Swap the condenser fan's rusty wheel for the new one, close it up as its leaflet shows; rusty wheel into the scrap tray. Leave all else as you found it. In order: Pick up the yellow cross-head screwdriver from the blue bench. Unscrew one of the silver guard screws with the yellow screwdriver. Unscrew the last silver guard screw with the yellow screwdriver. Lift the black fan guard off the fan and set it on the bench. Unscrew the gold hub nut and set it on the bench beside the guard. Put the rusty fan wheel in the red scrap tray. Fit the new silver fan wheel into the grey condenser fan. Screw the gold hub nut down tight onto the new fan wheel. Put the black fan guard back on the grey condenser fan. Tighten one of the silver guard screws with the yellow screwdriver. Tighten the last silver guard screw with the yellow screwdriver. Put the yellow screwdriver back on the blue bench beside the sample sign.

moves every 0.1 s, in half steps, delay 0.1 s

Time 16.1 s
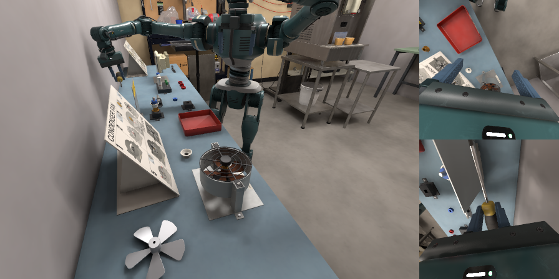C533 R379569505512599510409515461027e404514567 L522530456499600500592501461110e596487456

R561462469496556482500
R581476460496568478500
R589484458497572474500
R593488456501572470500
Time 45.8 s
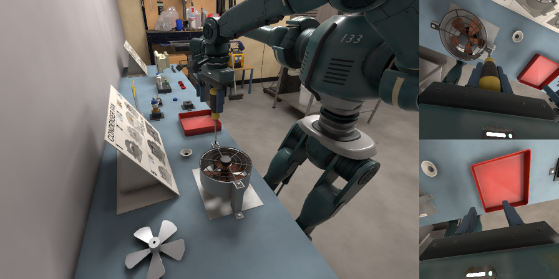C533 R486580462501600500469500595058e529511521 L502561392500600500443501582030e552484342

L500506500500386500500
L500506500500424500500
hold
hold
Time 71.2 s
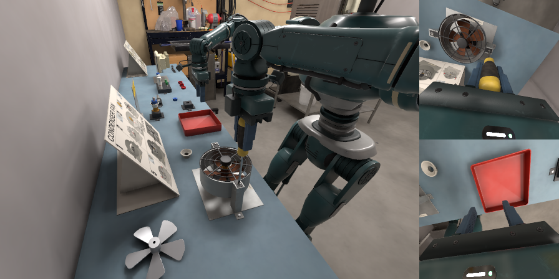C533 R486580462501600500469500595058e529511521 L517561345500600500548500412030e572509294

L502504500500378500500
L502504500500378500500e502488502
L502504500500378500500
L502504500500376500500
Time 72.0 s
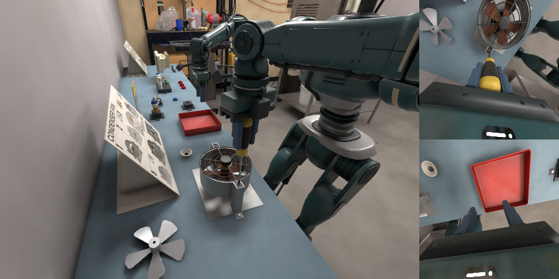C533 R486580462500600500469500595058e529511521 L517561344500600500578500562030e573504295

L502504502500378500500e504486502
L502504502500378500500
L500504500500376500500
L500504500500378500500
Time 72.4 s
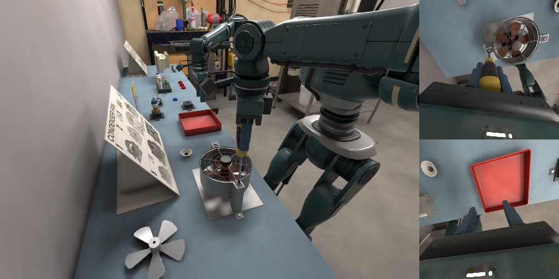C533 R486580462501600500469500595058e529511521 L517561345500600500503500600030e573501296

L500504500500378500500e502482506
L500504500498378502500
L500504500498378500500
L500504500498376500500
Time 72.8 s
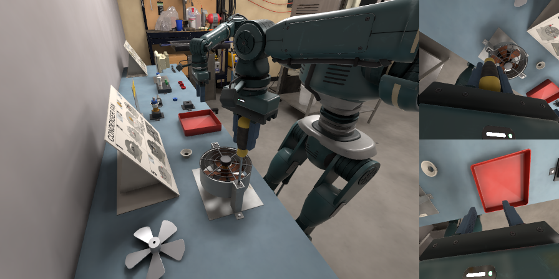C533 R486580462501600500469500595058e529511521 L517561345500600500426499567030e574498296

L500504500498386500500e500480508
L500504500498428500500
L500504498500470500500
hold
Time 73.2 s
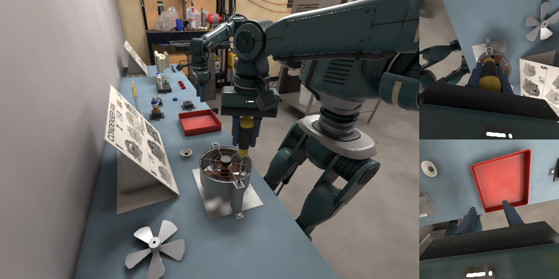C533 R486580462501600500469500595058e529511521 L517561345500600500400500508030e574495298

hold
L500496500498500500500
L500488502498508500500
L500486502498548500500
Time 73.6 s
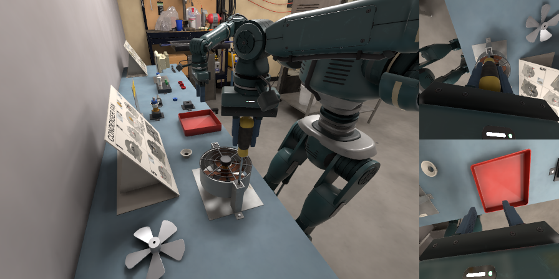C533 R486580462501600500469500595058e529511521 L517560345500600500400500508030e574495298

L500492500500592500500
L502500498500616498500
L500500500502622500500e500514494
L500500500502622500500
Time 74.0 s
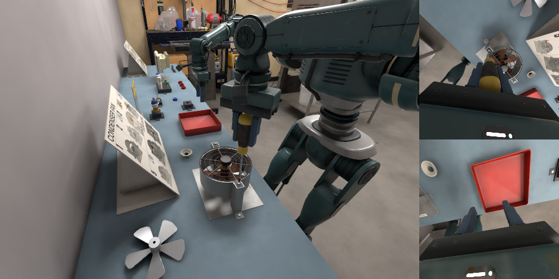C533 R486580461501600500469500595058e529511521 L517559345500600500426500567030e574497297

L500500500500620500500
L500500500500620500500
L500500500500620500500
L500500498500622500500e500512496
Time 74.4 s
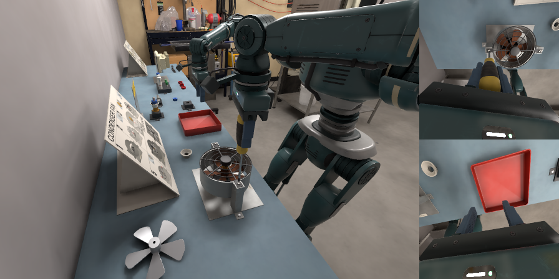C533 R486580462501600500469500595058e529511521 L517559345500600500503500600030e574500296

L500498498500622500500
L500498500500620498500
L498500500502620498500
L498500500502620500500e498510498
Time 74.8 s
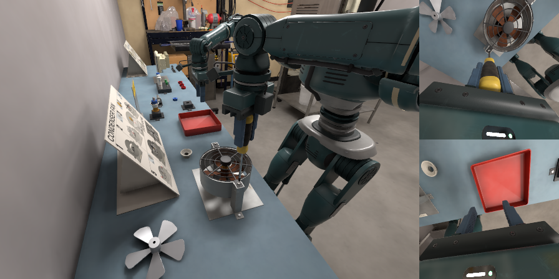C533 R486580462501600500469500595058e529511521 L517559345500600500579500562030e573503295

L500500500502620500500
L500500500500622500500
L498500500500622500500
L498500500500620500500
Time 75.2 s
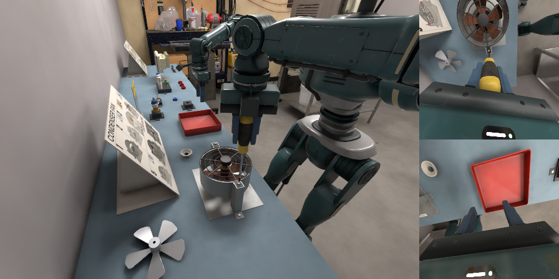C533 R486580462501600500469500595058e529511521 L517559344501600500598500480030e572506295

L500500502500622500500e498506500
L500500500500620500500
L500498500500622498500
L500498500500620498500
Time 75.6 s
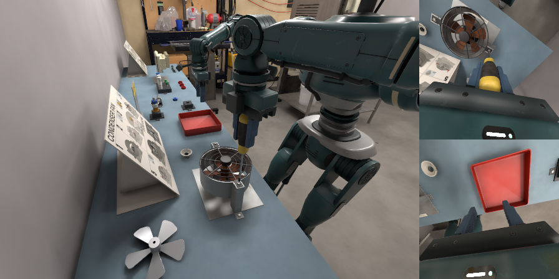C533 R486580462501600500469500595058e529511521 L517559345500600500548500412030e572508295

L500502502502614500500
L500508502500572500500e502502498
L500516500500522500500e500502500
L500512500500456500500
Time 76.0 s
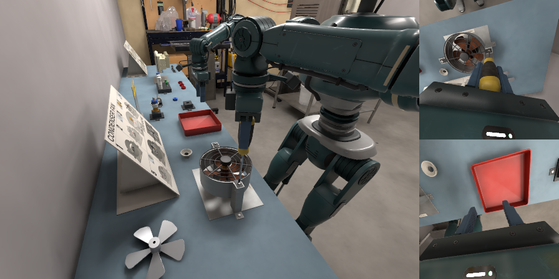C533 R486580461501600500469500595058e529511521 L517560345500600499485500401030e571510294

L500506500500408500500
L500504500500384500500
L500504500500378500500e502490500
L502504500500376500500
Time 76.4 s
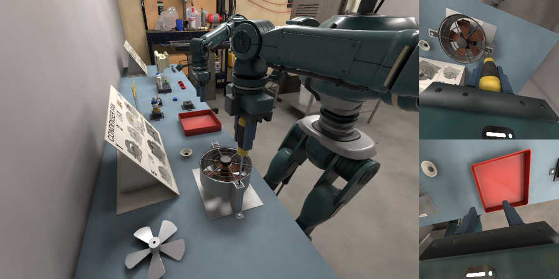C533 R486580462501600500469500595058e529511521 L517561345500600499547499412030e571510295

L502504500500376500500
L502504500500378500500e504490500
L502504500502378500500
L502504500500378500500
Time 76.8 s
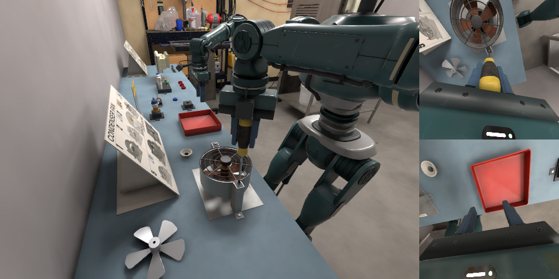C533 R486580462501600500469500595058e529511521 L517561344500600500598500480030e572508295

L502504500500378500500
L502504500500376500500e502488502
L502504502500378500500
L502504502500378500500
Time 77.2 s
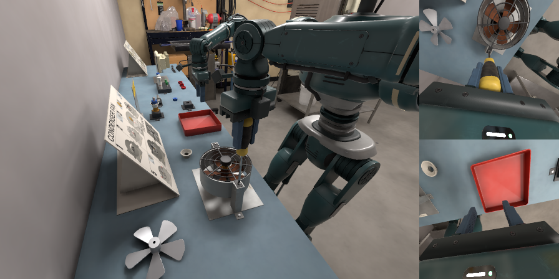C533 R486580462501600500469500595058e529511521 L517561344500600500579500562030e573506295

L502504502500378500500e502484504
L500504502500378500500
L500504502500378500500
L500504500500376500500
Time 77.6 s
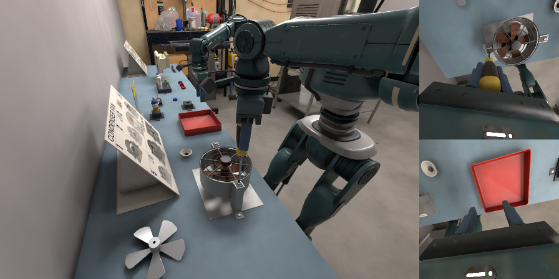C533 R486580462501600500469500595058e529511521 L517561345499600500503500600030e573502295

L500504500500378500500e502484504
L500504502500378500500
L500504502500380500500
L500504502500378500500e502482506
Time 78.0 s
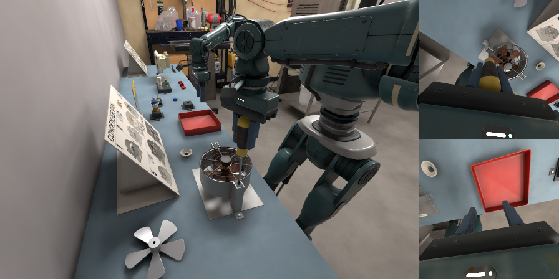C533 R486580462501600500469500595058e529511521 L517561345499600499425500566030e573499296

L500504500500386500500
L500504500500426500500
hold
hold
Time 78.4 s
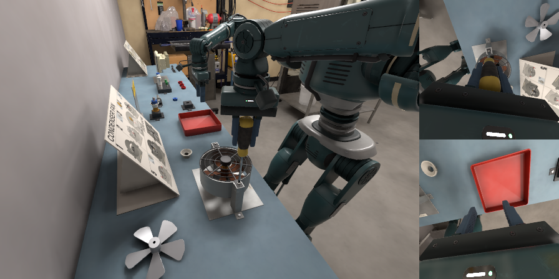C533 R486580462501600500469500595058e529511521 L517561345500600499400500508030e574496298

hold
L502496500
L502488500500508500500
L500486500500548500500
L500492500500592500500
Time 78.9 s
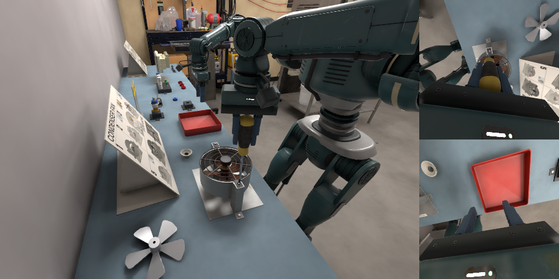C533 R486580462501600500469500595058e529511521 L517559345500600499401500513030e574496297

L500500500500616500500
L500500500500620500500e500512494
L500500500500620500500
L500498500500622500500
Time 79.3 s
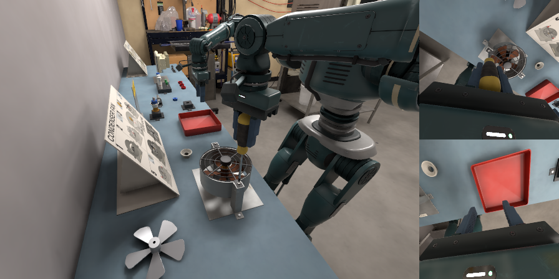C533 R486580461501600500469500595058e529511521 L517559345499600500442500581030e574499296

L500500500502620500500
L500500498502620500500
L500500498500622500500e498512498
L500500500500620500500
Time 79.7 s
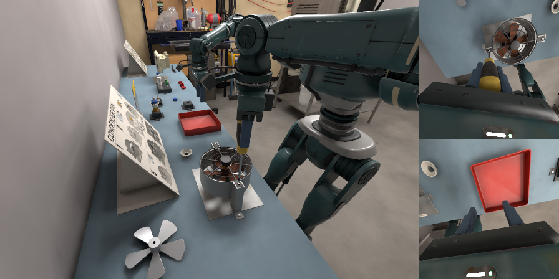C533 R486580462501600500469500595058e529511521 L517559345499600501524499597030e574503295

L500500502500622498500
L500500500500620498500
L498498500500620500500e496510500
L498500500502620500500
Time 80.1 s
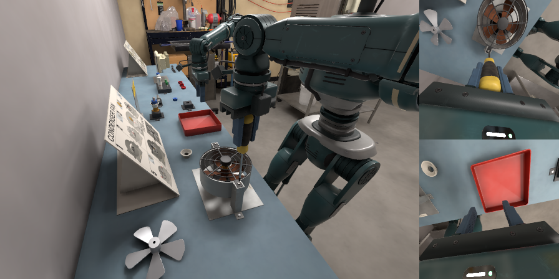C533 R486580462501600500469500595058e529511521 L517559345500600501590499544030e573505295

L500500500502622500500
L500500500500622500500e498506500
L500500500500622500500
L498498500500622500500
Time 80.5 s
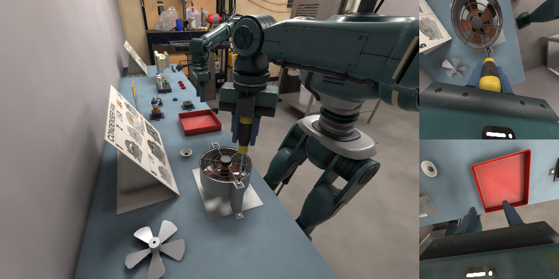C533 R486580461501600500469500595058e529511521 L517559345501600501591500459030e572508294

L498498500500622498500
L500500500500620498500
L500500500500622500500e498506500
L500502500502614500500
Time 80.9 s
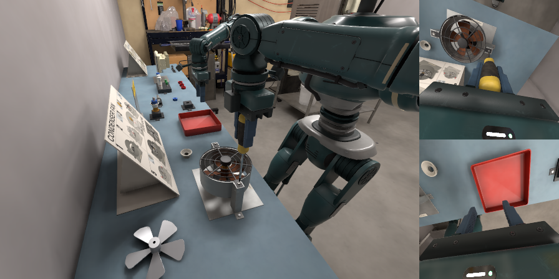C533 R486580462501600500469500595058e529511521 L517559345502600500527499404030e571510295

L500508500500572500500
L500516500500520500500
L500512500500456500500
L500506500500408500500
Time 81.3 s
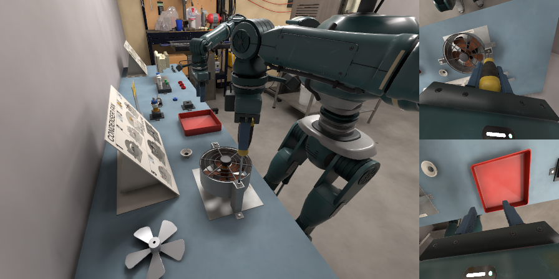C533 R486580462501600500469500595058e529511521 L517561345501600499489499401030e571512295

L500504500500384500500e502492500
L502504500500378500500
L502504500500376500500
L502504500500378500500e506490498
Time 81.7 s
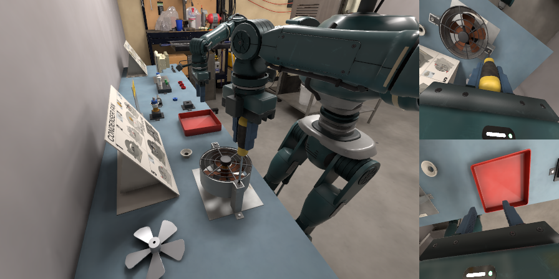C533 R486580462501600500469500595058e529511521 L517561344501600500565499424030e571510294

L502504500500378500500
L502504500500378500500
L502504502500376500500e504488500
L502504502500378500500
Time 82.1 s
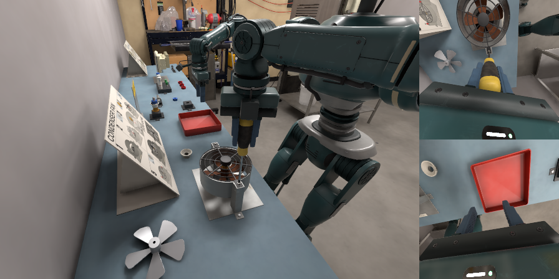C533 R486580462501600500469500595058e529511521 L517560344500600501600500502030e572508294

L500504502500378500500
L500504500500378500500
L500504500500378500500e502488502
L502504502500378500500
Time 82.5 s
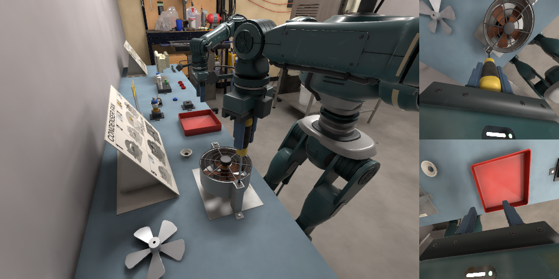C533 R486580462501600500469500595058e529511521 L517560345500600501563500578030e573506294

L502504502500378500500
L502504502500380500500e502484504
L500504502500378500500
L500504502500378500500
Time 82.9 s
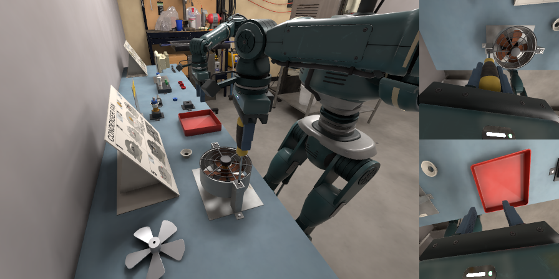C533 R486580462501600500469500595058e529511521 L517560345499600500481500598030e573503295

L500504502500378500500
L500504500500378500500e500482506
L500504500500378500500
L500504500500386500500
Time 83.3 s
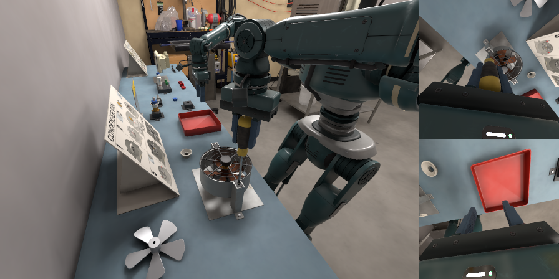C533 R486580462501600500469500595058e529511521 L517560345499600499413500549030e573500296

L500504500500426500500
hold
hold
hold
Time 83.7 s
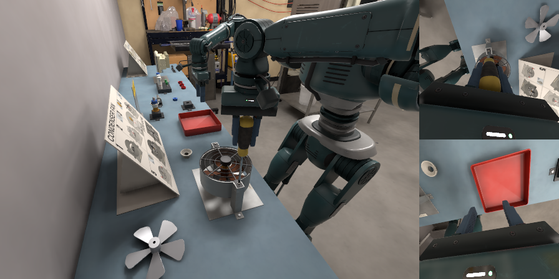C533 R486580462501600500469500595058e529511521 L517560345499600499400499508030e573498297

L500496500
L500488502500508500500
L500486502500548500500
L500494500500592500500e500506498
L500500500500614500500
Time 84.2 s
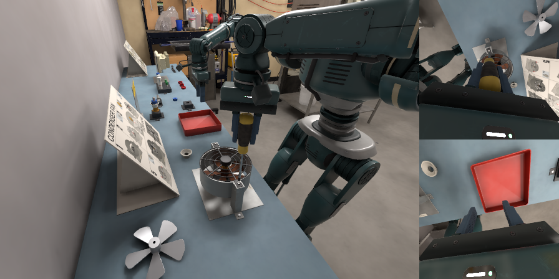C533 R486580462501600500469500595058e529511521 L517559345499600499405499530030e573498297

L500500500500618500500
L502498500500622500500
L502500500500622500500
L500500498500622500500e500512496
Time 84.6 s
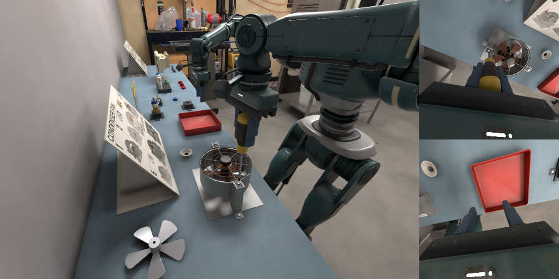C533 R486580462501600500469500595058e529511521 L517559345498600500461499592029e574501296

L500500498500620498500
L500498500502620500500
L500500500502620500500
L500500500500622500500e498510498
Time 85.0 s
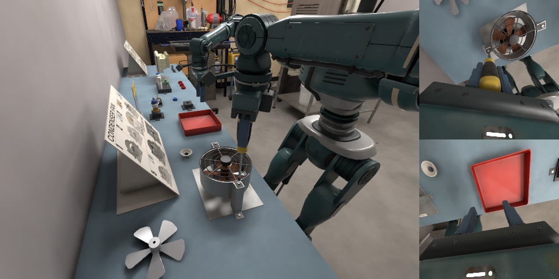C533 R486580462501600500469500595058e529511521 L517559345499600502544499590029e574504294

L498498500500622500500
L500500500500622500500
L500500498500622500500
L500500498500622500500
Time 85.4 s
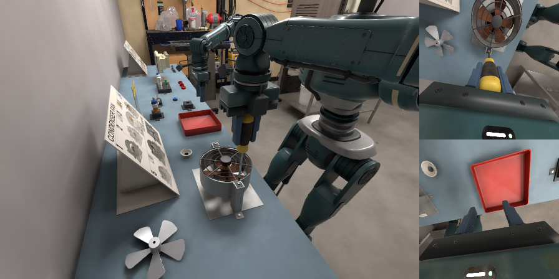C533 R486580462501600500469500595058e529511521 L517559345500600502597500523029e573507294

L498500500500622498500e496504502
L498500500500620498500
L498498500502620500500
L500500500502620500500
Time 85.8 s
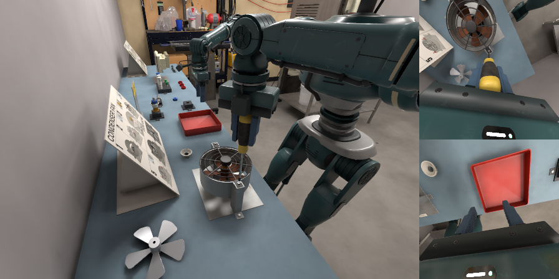C533 R486580462501600500469500595058e529511521 L517559345501600501580499440029e572509295

L500500500500620500500
L500500502500620500500e494502504
L500500502500612500500
L500508500500572500500
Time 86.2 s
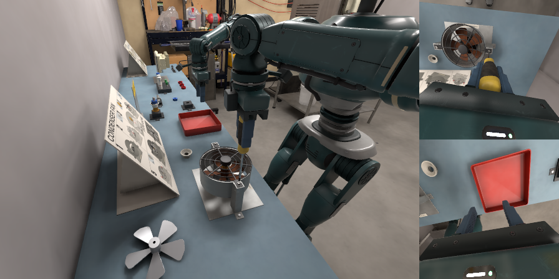C533 R486580462501600500469500595058e529511521 L517559345502600500507500400029e571511295

L500516500500522500500
L500512500500456500500
L502506500500408500500
L502504500500384500500
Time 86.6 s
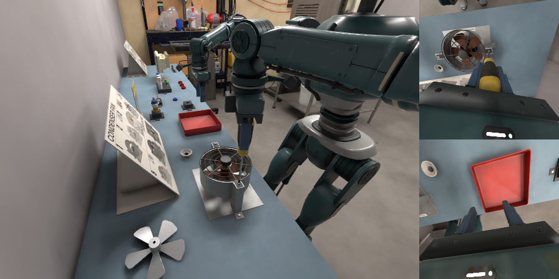C533 R486580462501600500469500595058e529511521 L517560345501600500506499400029e571512295

L502504500500378500500e504494498
L502504500500378498500
L502504500502376500500e506490498
L502504500502376500500
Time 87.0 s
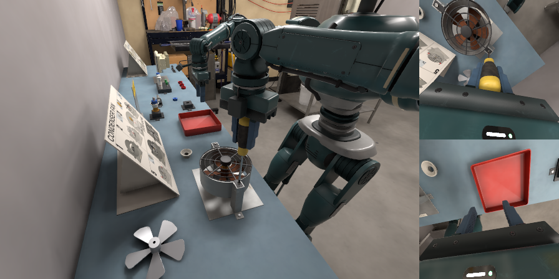C533 R486580462501600500469500595058e529511521 L517560345501600500580499440029e571511294

L500504500500378500500
L500504502500376500500
L500504502500378500500e504486500
L502504502500378500500
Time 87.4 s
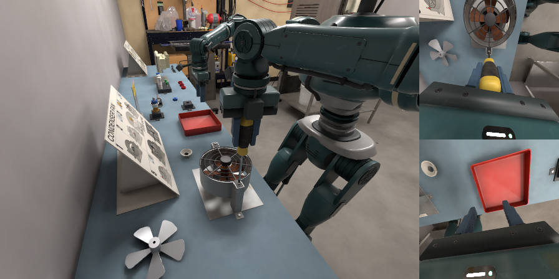C533 R486580462501600500469500595058e529511521 L517560345500600501597500523029e572509294

L502504500500376500500
L502504500500378500500
L500504500500376500500e502486502
L500504502500378500500
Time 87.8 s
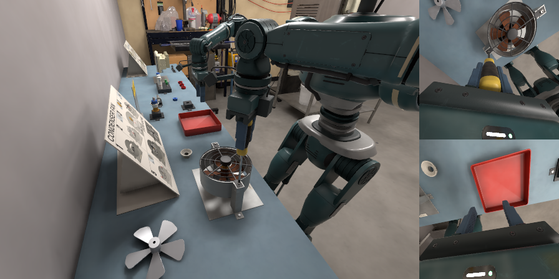C533 R486580462501600500469500595058e529511521 L517560345498600501545500589029e573506294

L500504502500378500500
L500504502500378500500e500488504
L500504500500378500500
L500504500502378500500e500484506
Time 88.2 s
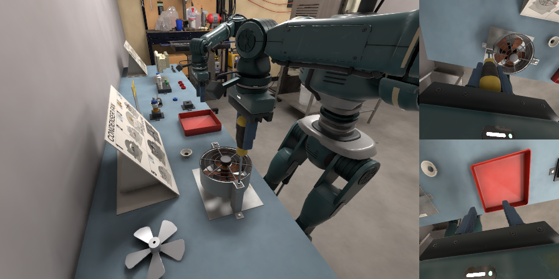C533 R486580462501600500469500595058e529511521 L517560345498600499460500592029e573503295

L500504500502378500500
L500504502500380500500
L500506502500388500500
L500506502502424500500
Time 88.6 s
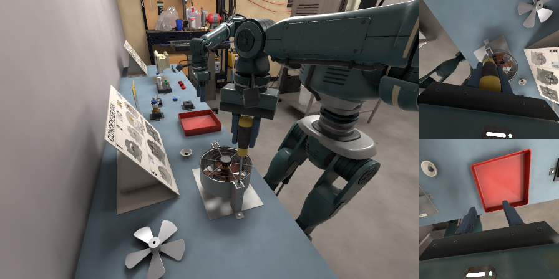C533 R486580462501600500469500595058e529511521 L517560345499600498405499530029e573500296

hold
hold
hold
L500496500500500500500
L500488500500508500500
